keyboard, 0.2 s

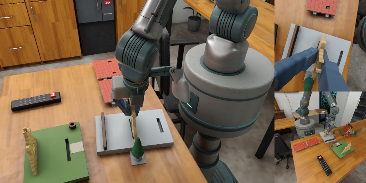R -9 516 549, -4 96 27, 99 0 16, 7. Base. Camera 608, 0 63 78, 100 0 0

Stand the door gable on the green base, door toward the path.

> a6 r17 w4 k2 e7 j1 x7
